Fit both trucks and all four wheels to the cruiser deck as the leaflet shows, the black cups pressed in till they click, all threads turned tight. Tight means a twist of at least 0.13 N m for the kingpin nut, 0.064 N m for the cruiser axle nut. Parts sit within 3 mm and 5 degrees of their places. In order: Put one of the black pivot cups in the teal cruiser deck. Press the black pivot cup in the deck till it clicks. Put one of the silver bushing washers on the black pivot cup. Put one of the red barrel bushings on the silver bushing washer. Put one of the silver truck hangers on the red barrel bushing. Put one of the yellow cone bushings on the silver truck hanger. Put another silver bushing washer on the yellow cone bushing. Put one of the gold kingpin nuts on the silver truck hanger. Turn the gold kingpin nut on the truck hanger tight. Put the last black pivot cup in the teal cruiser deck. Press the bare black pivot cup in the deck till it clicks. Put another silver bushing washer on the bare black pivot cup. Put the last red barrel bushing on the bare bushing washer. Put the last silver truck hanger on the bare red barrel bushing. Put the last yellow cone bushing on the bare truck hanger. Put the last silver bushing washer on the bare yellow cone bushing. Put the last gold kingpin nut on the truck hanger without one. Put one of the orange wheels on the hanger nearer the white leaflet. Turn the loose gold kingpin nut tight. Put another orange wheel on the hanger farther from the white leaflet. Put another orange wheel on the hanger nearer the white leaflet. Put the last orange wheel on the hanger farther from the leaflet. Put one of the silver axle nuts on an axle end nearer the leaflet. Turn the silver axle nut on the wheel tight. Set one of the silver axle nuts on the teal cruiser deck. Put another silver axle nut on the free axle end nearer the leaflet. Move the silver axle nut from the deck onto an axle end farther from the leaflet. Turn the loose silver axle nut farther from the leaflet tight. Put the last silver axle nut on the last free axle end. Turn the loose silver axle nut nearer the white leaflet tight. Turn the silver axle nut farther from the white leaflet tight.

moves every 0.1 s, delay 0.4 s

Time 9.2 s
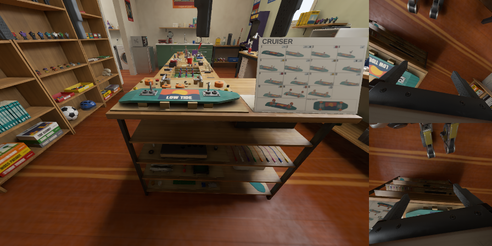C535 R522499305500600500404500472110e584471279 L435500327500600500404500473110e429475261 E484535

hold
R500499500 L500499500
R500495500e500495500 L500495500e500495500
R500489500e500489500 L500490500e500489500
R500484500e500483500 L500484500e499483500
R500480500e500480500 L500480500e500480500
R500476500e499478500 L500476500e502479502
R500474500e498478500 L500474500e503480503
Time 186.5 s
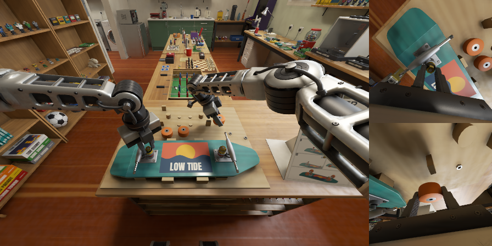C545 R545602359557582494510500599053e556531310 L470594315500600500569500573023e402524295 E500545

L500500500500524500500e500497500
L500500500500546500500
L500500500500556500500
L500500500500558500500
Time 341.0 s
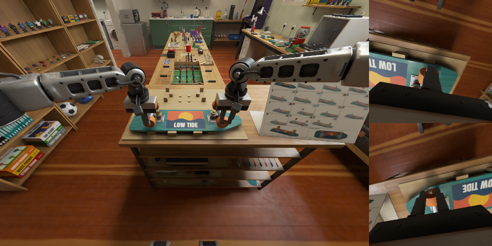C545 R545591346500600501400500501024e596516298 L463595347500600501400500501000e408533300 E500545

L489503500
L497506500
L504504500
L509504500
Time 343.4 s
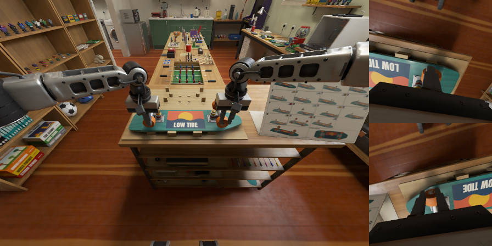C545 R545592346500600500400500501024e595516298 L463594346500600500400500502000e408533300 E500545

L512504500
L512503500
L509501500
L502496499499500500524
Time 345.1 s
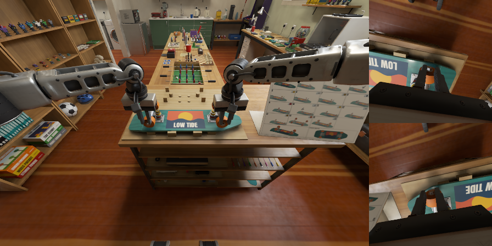C545 R544593346518598500402518501020e586514303 L461593346500600500400500502000e407533299 E500545

R504508500 L505504500
R504507500e500499500 L510503500
R502505500e500499500 L512503500
R500502500500500500480 L512503500500500499500
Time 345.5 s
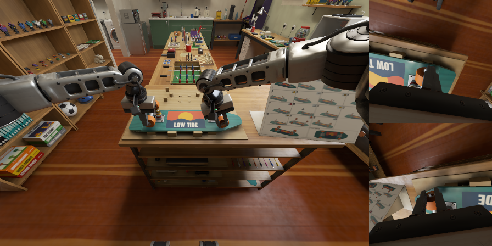C545 R544596346544590500410544501020e573515307 L461595346500600500400500502000e407534299 E500545

L507500499
R500500501 L501496499
L491497500
R500500501500500502500 L485500501
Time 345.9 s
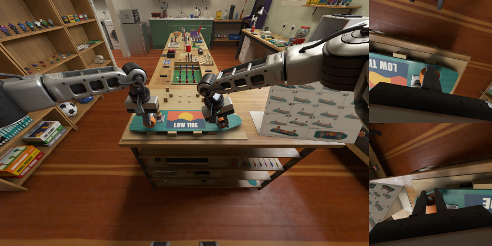C545 R545598346544590500410544501015e573516307 L464595347499600500400499501000e409534300 E500545

R500501501501500513500 L489503501
R499501501501500524500 L497505500
R499501501500500530500 L504504500
R499500501500500528500 L508504500
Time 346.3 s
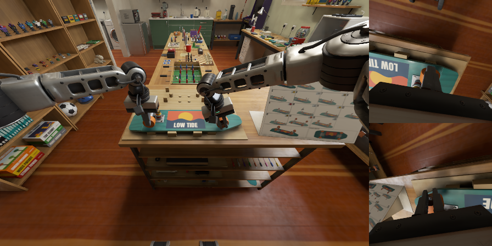C545 R545598346544590499410544500012e573516307 L462594346500600500400500501000e408534300 E500545

R499500501501500517500 L509504500
L509502500
L506500500
L501497499499500500524
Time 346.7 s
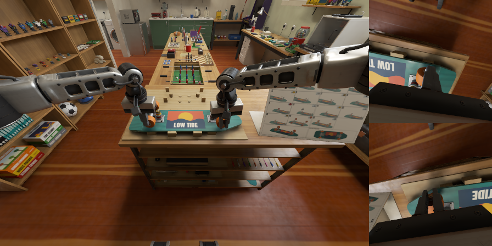C545 R545599346510600500400510500012e588517303 L461595347500600501400500501000e407534299 E500545

R500500501500500501500 L498492500
L495490500
L496493500
hold
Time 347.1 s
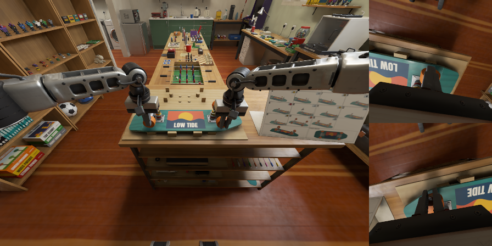C545 R545598346501600500400501501012e594519300 L464595346500600500400500501000e409534300 E500545

hold
hold
hold
hold
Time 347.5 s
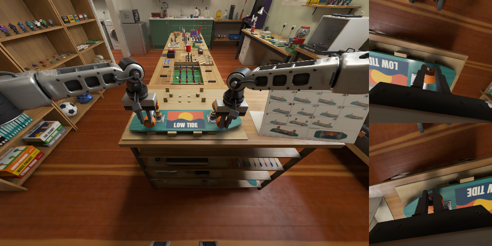C545 R545598346500600500400500500012e595519299 L462592346500600500400500501024e408533299 E500545

R499500501500500512500 L499504500500500488496
R498500500500500525500 L499506500500500476500
R498501500500500530500 L498506500500500471500
R498500500500500528500 L498505501500500471500e474516476
R499500501500501517500 L497505501500500471500
R500500501500501506500e505502495 L498504500500500471500
L497504500499500471500
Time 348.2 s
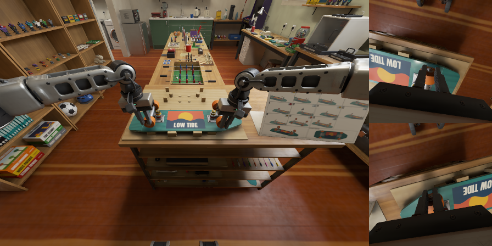C545 R544598346482598500402482500012e602523295 L462593346517599500401517501020e402536295 E500545

L497503501500500473500
L501504500500500483500
L505505500
L508505500
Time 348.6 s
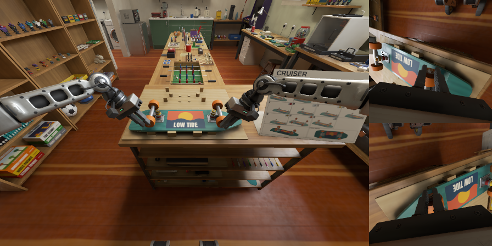C545 R544598346456590500410456501012e609529289 L461595346557582499418557501020e392544285 E500545

L507505500
L504504500
L501502500500500500480
hold
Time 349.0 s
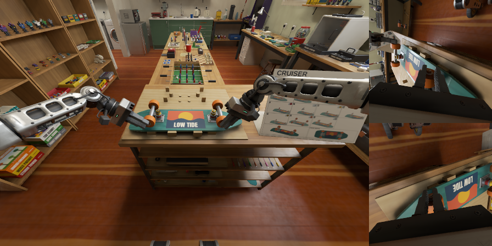C545 R544598346456590500410456501012e609529289 L461596347577564499436577501020e391550281 E500545

hold
hold
hold
hold
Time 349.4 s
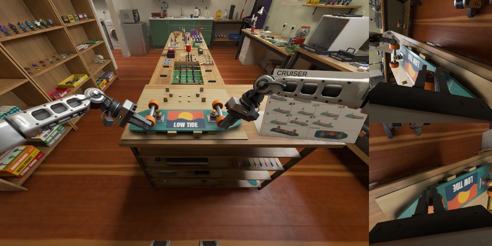C545 R544598346456590500410456501012e609529289 L463598346576564499436576501015e392551282 E500545

L499501500500500502500
L499501500500500513500
L499502500500501524500
L498502500500501529500
L498501500501500528500
L499501500501500517500
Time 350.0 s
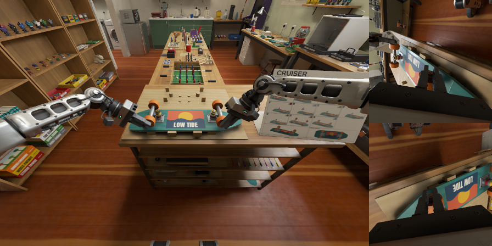C545 R544598346456590500410456501012e609529290 L463598347575567499433575501012e392551282 E500545

L499500500500500506500
hold
hold
R499500500500500512500 L499501500500500512500
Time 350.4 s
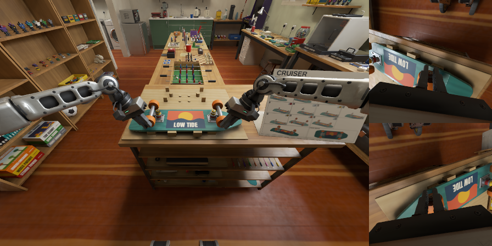C545 R544598346456590500410456501012e609529289 L463598346542591500409542501012e395542289 E500545

R499500500500500524500 L498501500500500524500e520483519
R500500500501500523500 L499500500501500523500
R500500501501500515500 L499500500501500516500
R500500500500500511500 L499500500500500513500
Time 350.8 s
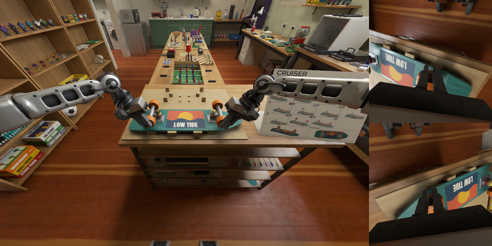C545 R544598346450587500413450501012e611531288 L463598346535594499406535501012e398540291 E500545

R499500500500500511500e503522492 L499500500500500513500
R499500500500500511500e501534490 L499500500500500512500
R500500500 L500500500500501507500
R501500500500501502500e500510497 L500500500500500503500
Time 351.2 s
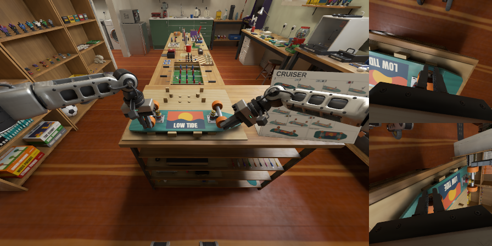C545 R544598346429571500429429500012e614538284 L462599346510599500401510501013e404537296 E500545

L500500500500500501500
R501500500500500500500
hold
R500500500500500500510 L500500500500500501510
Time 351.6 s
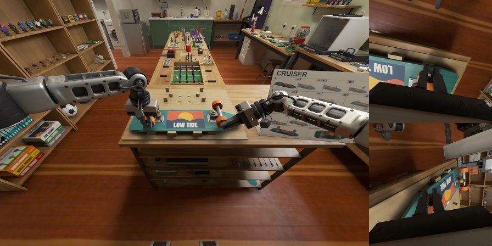C545 R543598346421562501438421500012e614548280 L462599346497600500400497501014e409534300 E500545

L500500500500500501508
hold
R500500500
hold
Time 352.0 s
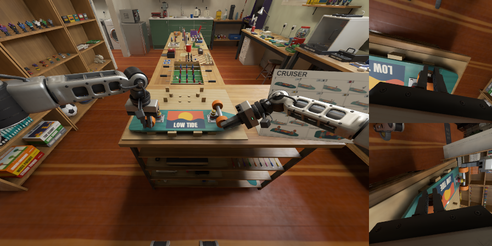C545 R543598346421561501439421500017e614548280 L462598346497600500400497501015e409534300 E500545

hold
R501500500 L500499500
R506496500 L501492500
R512491500500500498503 L501484500
R508491500500500489500 L501480500
R500495499500500477500 L501478501500500499540
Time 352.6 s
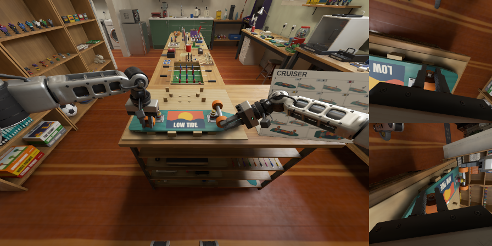C545 R543598346421561501439421500022e614548280 L462598346496600500400496501022e409534300 E500545

R496498500499500471500 L500475505500500499540
R496497500499500470500 L500470509500500498533
R497497500500500470500 L501468513500500497500
R498496501500500470500 L500470514e507484503
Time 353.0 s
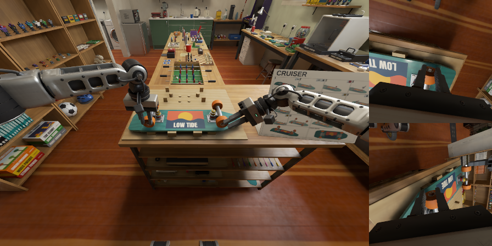C545 R546595346429570501430429500025e615545280 L462592346496600500400496501022e409532300 E500545

R499495501500500470500 L500482510500500499500
R499494500500500471500 L500494504
R499495500500501481500
R499497500500501493500
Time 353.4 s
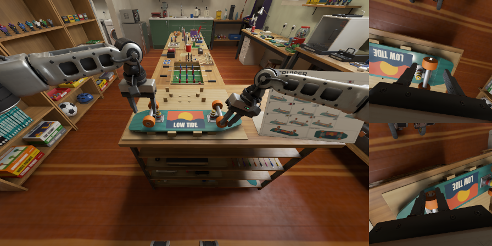C545 R545594346466594500406466500025e610536288 L462579351500600500400499501066e410527301 E500545

R501500500500500499500
hold
R499501500500500500495
R499506500500500496500
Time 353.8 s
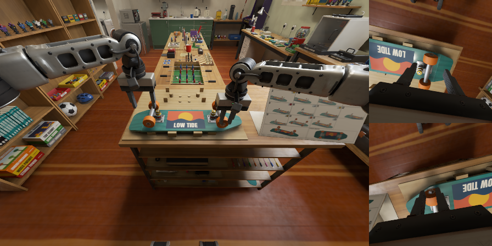C545 R545592346500600500400500501025e598528298 L462576352500600500400500501066e412524301 E500545

R499511500500500492500
R499512500500500493500
R499510500
R501509500
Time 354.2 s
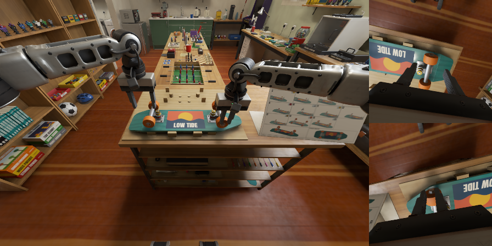C545 R545592346501600501400501501020e598528298 L462576352500600500400500501066e411524301 E500545

R501508500
R501505500
R500502500500500500480
hold
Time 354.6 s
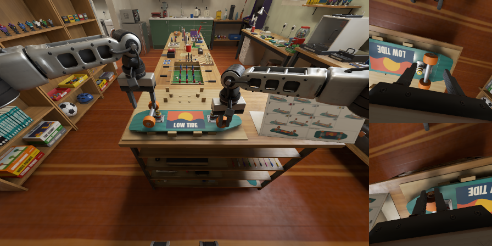C545 R544597346509600500400509501020e594529300 L462576352500600500400500501066e411524301 E500545

hold
hold
R500500500500500501500
R499500500500500511500
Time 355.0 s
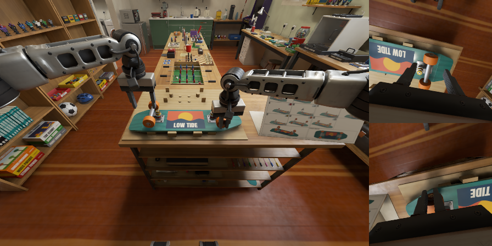C545 R545599346509600500400509501012e594530300 L462576352500600500400500501066e411524301 E500545

R499500500500500523500
R499500500500499530500
R499500499500500529500
R499500500500500518500
hold
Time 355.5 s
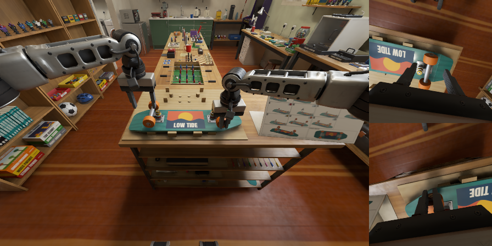C545 R545599346497600500400497501012e601533296 L462576352500600500400500501066e411524301 E500545

hold
R499500499500500512500
R498500499500500525500
R499500499500500530500
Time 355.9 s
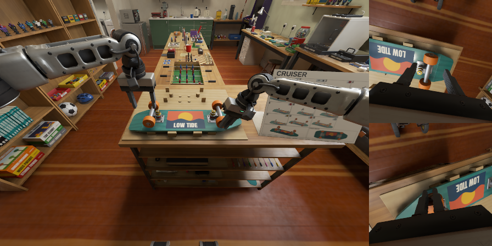C545 R544599346464593501407464501012e608538290 L462576352500600500400500501066e411524301 E500545

R499499500500500527500
R500499500500500517500
hold
hold
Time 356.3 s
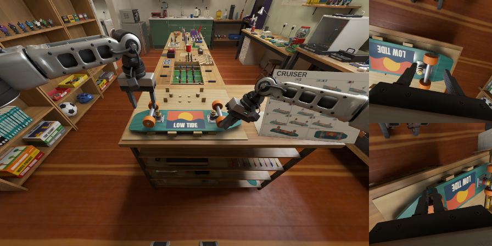C545 R543598346447585501415447501012e611541286 L462576352500600500400500501066e411524301 E500545

hold
R500500500500500504500
R500500500500500508500
R499500500500500509500e499513496
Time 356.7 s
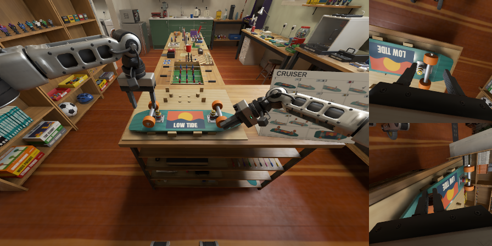C545 R543598346427568501432427500012e614548281 L462576352500600500400500501066e411524301 E500545

R500500500500500508500e498518494
R500500500500500505500
hold
hold
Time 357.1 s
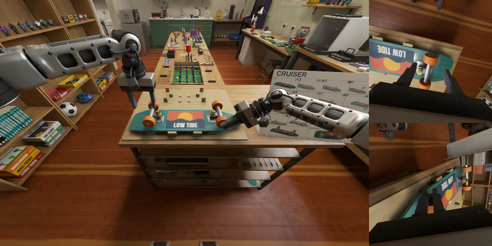C545 R543598346422562501438422500012e614551280 L462576352500600500400500501066e411524301 E500545

R500500500500500500510
hold
hold
hold
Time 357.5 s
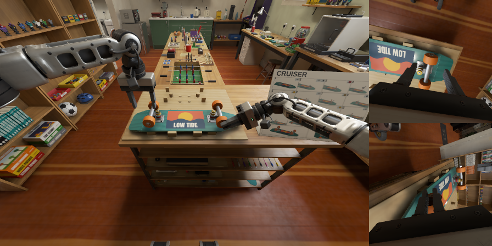C545 R543598346418558501442418500012e613554279 L462576352500600500400500501066e411524301 E500545

R504498499
R511493499
R511491500500500493503e504494498
R504494500500500480500
R496497500499500471500
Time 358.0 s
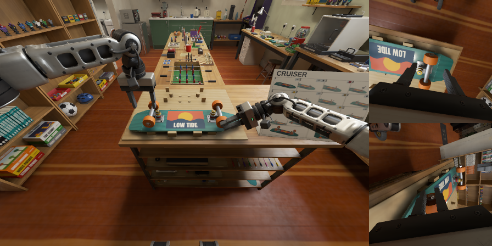C545 R543598346418558501442418500022e614554279 L462576352500600500400500501066e411524301 E500545

R495497500500500469500
R497497500500500468500
R498496500500500468500
R498495501500500468500
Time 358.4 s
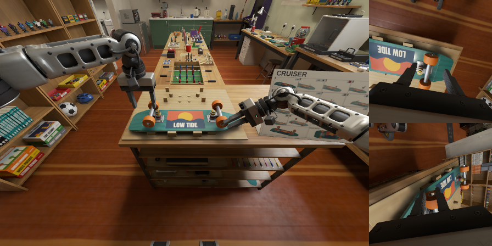C545 R546595346431572501428431500025e614548281 L462576352500600500400500501066e411524301 E500545

R499494501500500468500
R499494501500501475500
R500497500500501488500
hold
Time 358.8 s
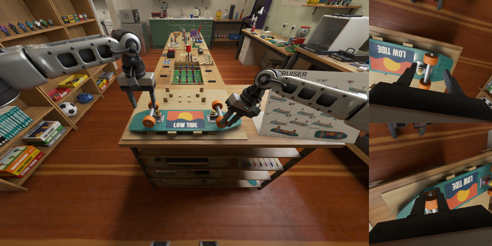C545 R545593346472596500404472500025e605539292 L462576352500600500400500501066e411524301 E500545

hold
hold
hold
hold
